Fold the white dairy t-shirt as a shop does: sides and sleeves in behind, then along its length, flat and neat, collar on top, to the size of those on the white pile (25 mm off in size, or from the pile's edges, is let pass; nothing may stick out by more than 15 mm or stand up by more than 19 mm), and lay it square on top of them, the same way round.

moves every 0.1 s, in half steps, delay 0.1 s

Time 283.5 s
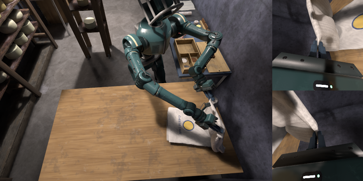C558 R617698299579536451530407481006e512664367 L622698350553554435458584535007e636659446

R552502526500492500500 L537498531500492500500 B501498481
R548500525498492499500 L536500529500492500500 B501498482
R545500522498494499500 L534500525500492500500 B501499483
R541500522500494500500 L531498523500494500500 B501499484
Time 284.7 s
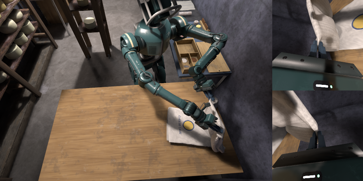C558 R616697299579536451530407481006e516672373 L622697350554554435458584535007e641659441

hold
hold
hold
R500500500 L500500500
hold
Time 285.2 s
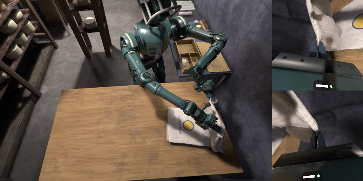C558 R617697299579536451530407481006e516673374 L622698350554554435458584535007e642659441

hold
hold
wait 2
R486512502498496504500 L485512504501494503500
R470524501498492508500 L470524505502488505500
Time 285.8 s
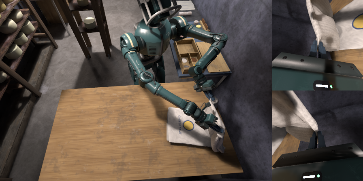C558 R617698299579536451531407481006e516672374 L622698350554554435457584534007e642659441

R464532500500490509500 L462530504502484505500
R465532503500490509500 L465528503502484505500
R467530504500492509500 L467530504504486506500
R465530503500492509500 L466530505504486506500
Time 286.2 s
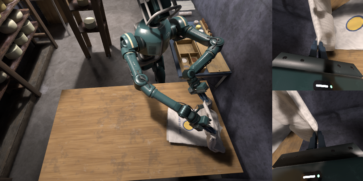C558 R609704299580541457538409484006e509675371 L615704350558557443450581531007e635662435

R465530503499490511500 L466530505504484506500
R467528504499490511500 L466530505502484505500
R467530504500490509500 L466528505502486505500
R467530504500490509500 L466530505504486506500
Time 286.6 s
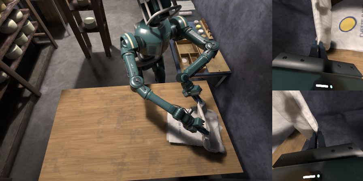C558 R602711300580547462546412487006e502678369 L607711351562561451444578526007e628666430

R467530504499490511500 L467530504504486506500
R465530503501490512500 L467530504502484505500
R465530503502490510500 L465530503502484505500
R468530502500492509500 L467528504502486505500
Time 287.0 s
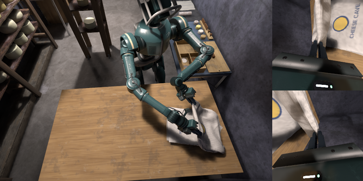C558 R594717301578554468553416490006e497680369 L600718352565565460438575521007e620670425

R471530504500492509500 L469528505500490504500
R471526504501494507500 L473526505497492505500
R474526503501494507500 L475526505497492505500
R474526503501494507500 L473526505496492504500
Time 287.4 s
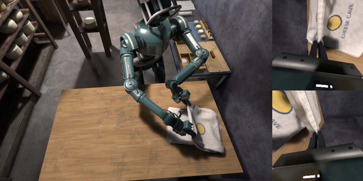C558 R588724302577558473558419492006e493683369 L593724353565567464433573516007e613675423

R472526502501496507500 L473526505496492503500
R472526502501496507500 L473526505498492504500
R474526503501494507500 L473526505497494505500
R474526503501494507500 L473526505496494504500
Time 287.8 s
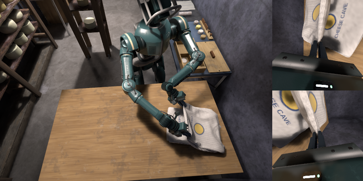C558 R582729302575562476563422494006e490685369 L587730354565568467431571510007e607678421

R474528503502494505500 L473526505496492504500
R473526505502494505500 L473526505496492504500
R474526503501496507500 L474526503496492503500
R476524504501496507500 L476524504498494504500
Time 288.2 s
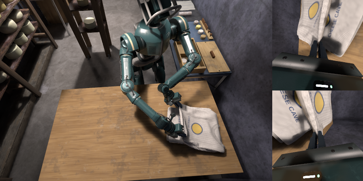C558 R576735303573565480566425496006e487687369 L582735355565569468428569504007e602682421

R484516501 L483514503498496504500
L495504502
R500500500
hold
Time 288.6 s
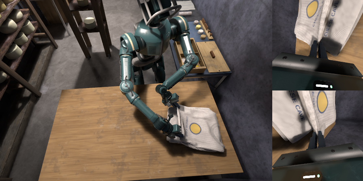C558 R573738303572567481568427496006e486688369 L579738355565570469427568501007e599685420

R500500500
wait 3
R500500500
R496506500499498502500 L495506502
R490514502 L487514503497498501500
R486518502 L483518503
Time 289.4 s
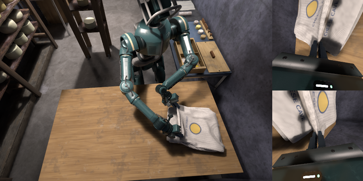C558 R573739304571568482568427497006e486688369 L578739355565570469427568501007e598685420

R481520502501498503500 L483520503497496501500
R481524502 L483522503495496502500
R481524502499496502500 L481524502495496502500
R479524501 L481524502495496502500
